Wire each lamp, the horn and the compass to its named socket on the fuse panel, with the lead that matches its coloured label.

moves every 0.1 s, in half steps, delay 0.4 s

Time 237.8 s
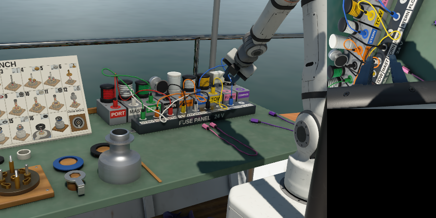C520 R567598606479571567567560457028e592497498

R566546518455540556500
R561548519453540555500
R558552523452538553500
R556556524448536550500
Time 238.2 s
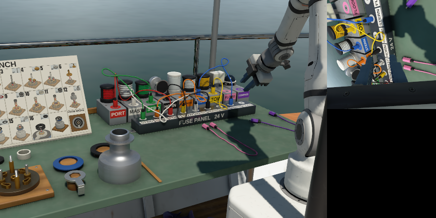C520 R582604606464575556520565427028e599498503

R553568528449532546500
R549574531453526539500
R533566526468516524500
R515550516486506509500
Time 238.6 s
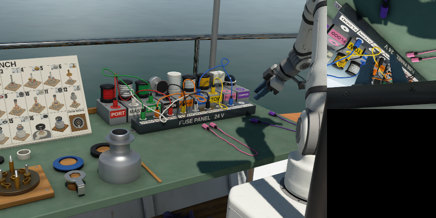C520 R595615610448574543476536410028e609506518

R501524504
R500508500
hold
hold
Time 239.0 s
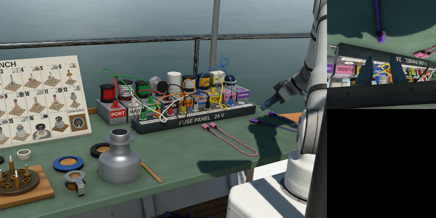C520 R604629616436570531457501410028e620521534

R490512506
R479528510500498500500
R473536511
R476534509500496500500
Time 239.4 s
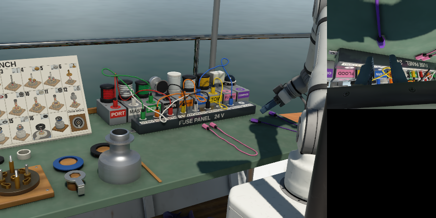C520 R604631616436570531457501410028e621523536

R484534507
R491534504
R496526501
R498516500
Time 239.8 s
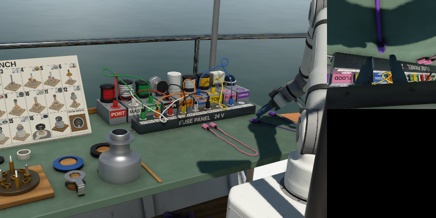C520 R600636618436570530458501409028e620526540

hold
hold
hold
R500500500500500500472
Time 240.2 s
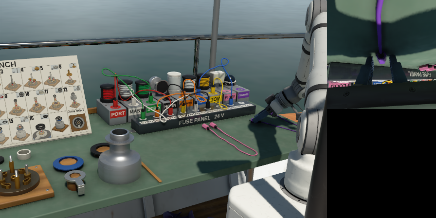C520 R598642619436570530459501409028e620531543

R500500500
hold
hold
hold
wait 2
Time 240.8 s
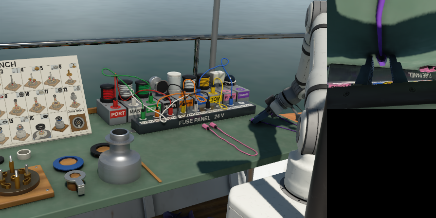C520 R598643619436570530459501409027e620531544

hold
R503482497500502498500
R504458493504502499500
R505422485509502498500
R506394481513502497500
R504372480515510499500
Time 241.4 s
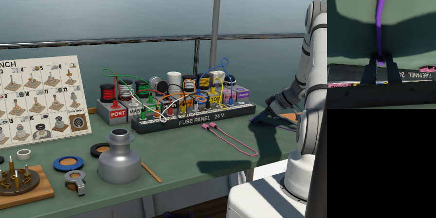C520 R598643619436570530459501409016e620531544

R498368483516522503500
R492380488512544511500
R487396493506564520500
R484418499500574529500
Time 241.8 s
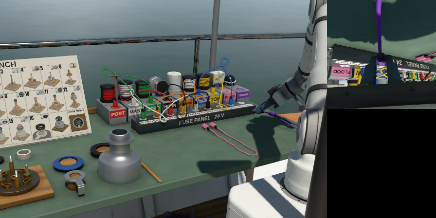C520 R599629616438570535457507410016e618521535

R483436502497574532500
R482450506493572533500
R480456508490572537500
R477464509487570540500
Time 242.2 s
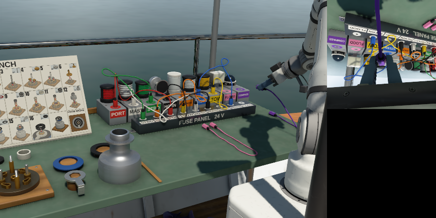C520 R598603614447562558432510427016e611504514

R475472511484566544500
R472478514480562547500
R472484514479560551500
R472492516476558552500
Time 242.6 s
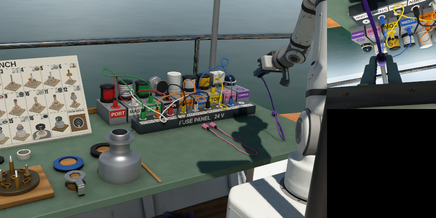C520 R594592614470554578405487472016e603498501

R472498516474556554500
R474504517474552554500
R474508515474546554500
R474512515474542556500
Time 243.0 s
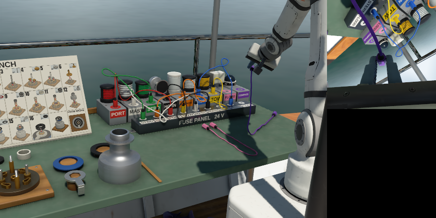C520 R588587617488558581413455520016e598496497

R472514516471542557500
R473518519471540557500
R476520517471538557500
R478522518471538559500
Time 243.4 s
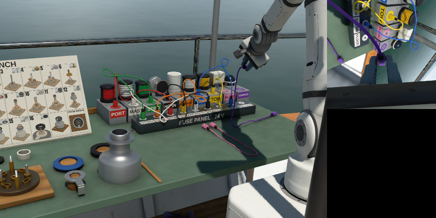C520 R583588620493569572450435557016e595498501

R478524518471536559500
R476528517468534561500
R475532519468532561500
R473540523468532561500
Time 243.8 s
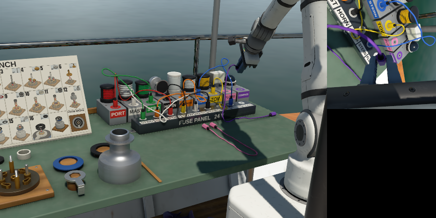C520 R577592624481577561497437578016e595501508

R469554528471528559500
R468574536476520544500
R469584540482510527500
R475572531489502512500
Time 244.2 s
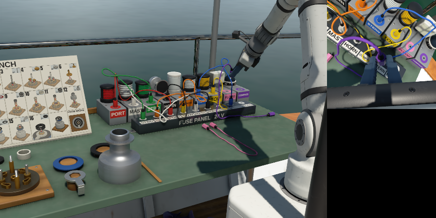C520 R572597628461577551541465584016e597506518

R486548519495500503500
R494520507
R498506500
hold
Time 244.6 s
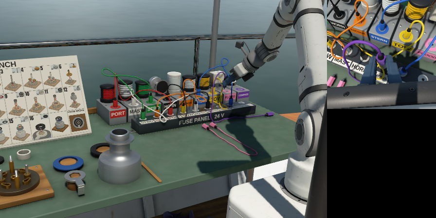C520 R566612635444570545560496580016e598517534

hold
R512506503498500500500
R524516503
R522530503
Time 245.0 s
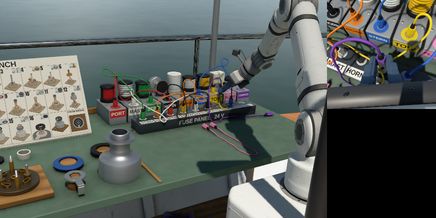C520 R564618638443570543560499580016e598522538

R512536501
R502538500
R498532500
R494520499
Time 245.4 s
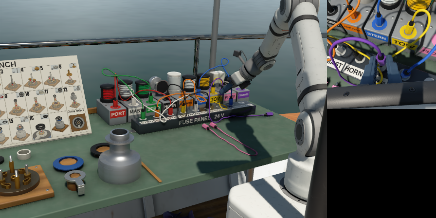C520 R566620638443571542560500580016e599523539

R490512498
R486504497
R486500497
R488498497
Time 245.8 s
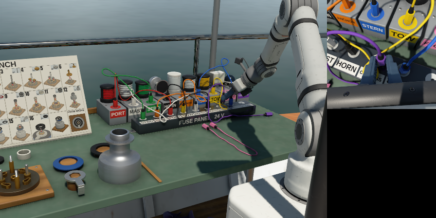C520 R568627638443571542560500580016e599527543

R493500496
hold
R498500500
R500506500
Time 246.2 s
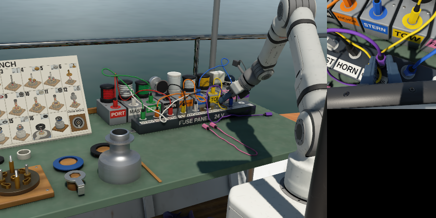C520 R565629638443571543560499580016e598527543

R500512500
R500518500
R500522500
R500528502498500498500
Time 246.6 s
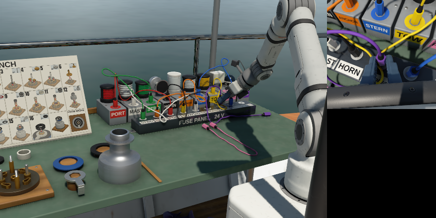C520 R564629638443571543560499580016e598527543

R500532502
R500526502
hold
hold
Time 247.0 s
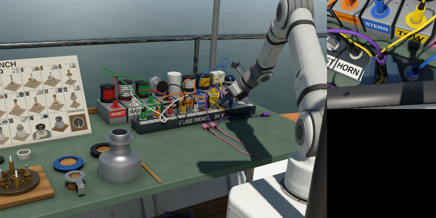C520 R564631638443570543559499580016e598528544

R500510500
R500498500
R500496500
R500496500500500500500
hold
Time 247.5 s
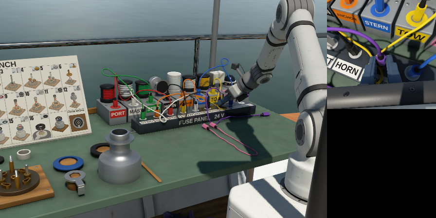C520 R564632638443570543559499580016e598529545

hold
R500496500500500500512
hold
hold
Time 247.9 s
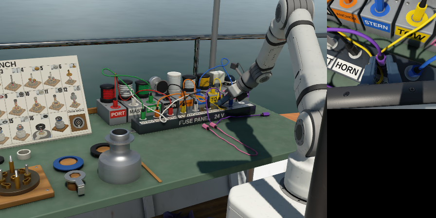C520 R564632638444571542560499580016e597529544

hold
hold
hold
R510486492500502500500
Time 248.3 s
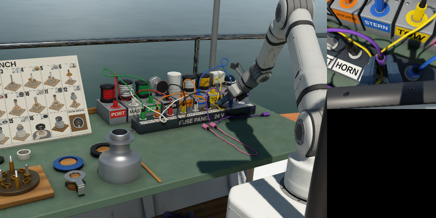C520 R564631638444571542559500580022e597529544

R522470484502504500500
R543442470502508500500
R560426460502510500500
R572414452505508497500
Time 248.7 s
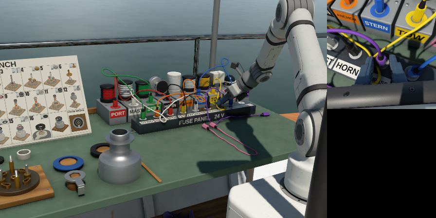C520 R564631638444571542560500580028e597529544

R575416449506502493500
R576422451504492482500
R575434455500480469500
R569450464498472461500
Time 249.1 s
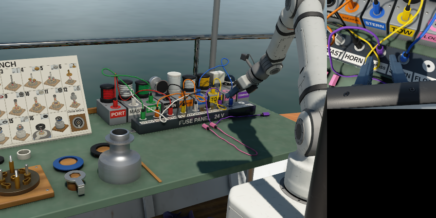C520 R574619631446570547564498577028e601519536

R561464472493468456500
R555480481490466451500
R548490486489466446500
R542502493488466444500
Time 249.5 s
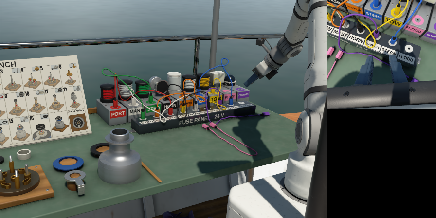C520 R589604620454577544556487582028e606507520

R539510500486468442500
R533522509486470440500
R528530514487470438500
R522538519485468435500
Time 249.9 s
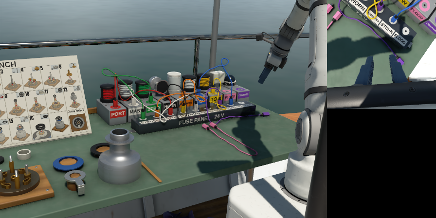C520 R600600616475592530529478593028e605505516

R519546527485468435500
R516560540488470434500
R511572554491472437500
R506582565493480456500
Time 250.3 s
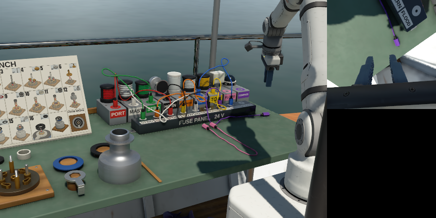C520 R607604618512598518498482598028e600508522

R501584570497488475500
R502566556
R498544536
R499520516
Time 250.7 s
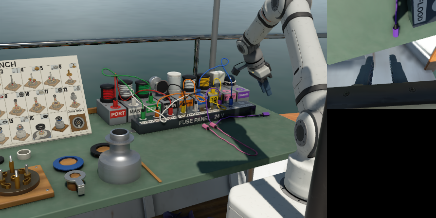C520 R610617627550585516473498596028e591520536

hold
hold
hold
R500500500
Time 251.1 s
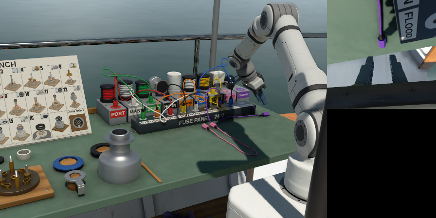C520 R610629637555582516470501596028e588535548

R502502500
R507516504
R515530505
R519540506
R519540506502502500500
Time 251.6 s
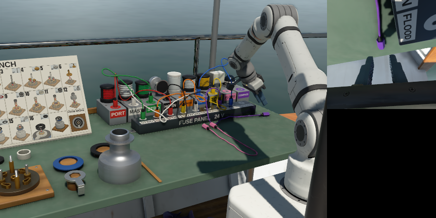C520 R610630638555582517470501595028e588535548

R515538505
R510536502
R504526501
R500516500
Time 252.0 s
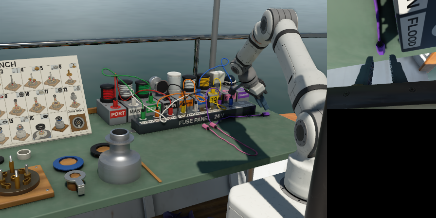C520 R613636639555582516470501596028e589539551

R500506500
hold
R500500498500500500472
hold
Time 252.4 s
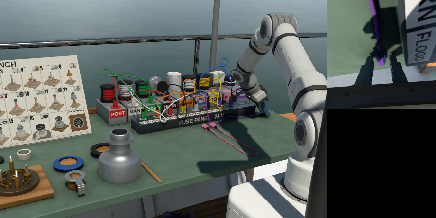C520 R615643639555582517471500596028e590543553

hold
R500498500
hold
hold
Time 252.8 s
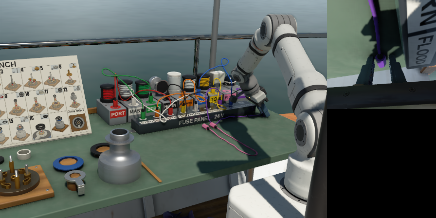C520 R615643639555582517471500596021e590543553

hold
R500484500502500500500
R500462502504500501500
R499428504508500502500
R499406506513504507500
R496394509518516522500
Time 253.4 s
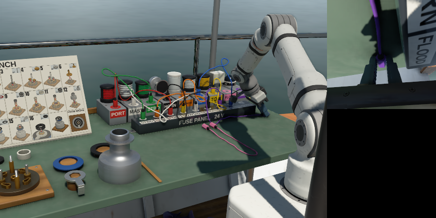C520 R615643639555582517471500596016e590543553

R495398515520530539500
R495414522520536551500
R493430523516538557500
R491442525516536561500
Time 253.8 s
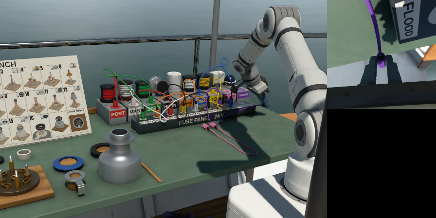C520 R615630640553582521472494596016e590535548

R487450530515534563500
R487458534515532565500
R483466539515532565500
R481474543512530566500
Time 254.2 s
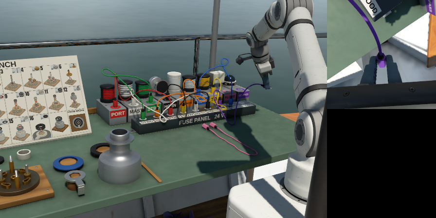C520 R613612644530593523501475597016e597527543

R476484546512528566500
R475494552510524566500
R471502557510524566500
R465516566510522566500
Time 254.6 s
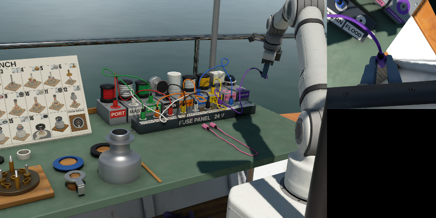C520 R611602651493595532536473589016e606527542

R459530575512518560500
R456544581512508539500
R456552581514500519500
R464546562513498507500
